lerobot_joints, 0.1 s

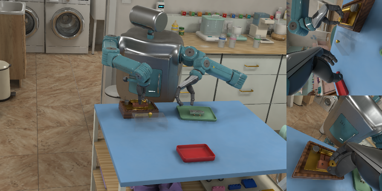R joints 108 -12 -90 45 125 -111 -119, 474 50 889, 0 1 -100, -100 -6 0, 19, tips 15 28 124, 24 61 125, 6 63 125. L joints 59 72 -26 133 68 -70 -18, 517 291 939, 49 29 -82, -50 87 1, 41, tips 15 -19 125, 24 -75 125, 6 -75 125. Torso joints 165. Base. Camera 2238 413 1680, -90 -18 -39, -23 97 9
{"right_j1.pos": 108.4, "right_j2.pos": -12.0, "right_j3.pos": -90.4, "right_j4.pos": 45.4, "right_j5.pos": 124.7, "right_j6.pos": -111.5, "right_j7.pos": -119.3, "right_grip.pos": 20, "right_thumb_x.pos": 15.0, "right_thumb_y.pos": 27.9, "right_thumb_z.pos": 124.1, "right_index_x.pos": 23.8, "right_index_y.pos": 61.1, "right_index_z.pos": 125.2, "right_middle_x.pos": 6.2, "right_middle_y.pos": 62.6, "right_middle_z.pos": 125.1, "left_j1.pos": 58.5, "left_j2.pos": 71.6, "left_j3.pos": -26.1, "left_j4.pos": 133.0, "left_j5.pos": 68.1, "left_j6.pos": -70.2, "left_j7.pos": -18.5, "left_grip.pos": 43, "left_thumb_x.pos": 15.0, "left_thumb_y.pos": -18.9, "left_thumb_z.pos": 124.6, "left_index_x.pos": 24.1, "left_index_y.pos": -75.1, "left_index_z.pos": 125.0, "left_middle_x.pos": 6.0, "left_middle_y.pos": -74.7, "left_middle_z.pos": 125.2, "t1.pos": 165.1, "forward.pos": 0.0, "left.pos": 0.0, "turn_left.pos": 0.0}

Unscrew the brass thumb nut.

{"right_j1.pos": 108.5, "right_j2.pos": -12.3, "right_j3.pos": -90.5, "right_j4.pos": 45.3, "right_j5.pos": 124.6, "right_j6.pos": -111.5, "right_j7.pos": -119.0, "right_grip.pos": 4, "right_thumb_x.pos": 13.0, "right_thumb_y.pos": 36.9, "right_thumb_z.pos": 121.6, "right_index_x.pos": 22.8, "right_index_y.pos": 56.1, "right_index_z.pos": 123.7, "right_middle_x.pos": 6.0, "right_middle_y.pos": 56.7, "right_middle_z.pos": 122.7, "left_j1.pos": 58.5, "left_j2.pos": 71.6, "left_j3.pos": -26.1, "left_j4.pos": 133.0, "left_j5.pos": 68.1, "left_j6.pos": -70.1, "left_j7.pos": -18.5, "left_grip.pos": 43, "left_thumb_x.pos": 15.1, "left_thumb_y.pos": -18.6, "left_thumb_z.pos": 124.6, "left_index_x.pos": 24.1, "left_index_y.pos": -75.1, "left_index_z.pos": 124.9, "left_middle_x.pos": 5.9, "left_middle_y.pos": -74.7, "left_middle_z.pos": 125.1, "t1.pos": 164.9, "forward.pos": -0.1, "left.pos": 0.0, "turn_left.pos": 0.0}
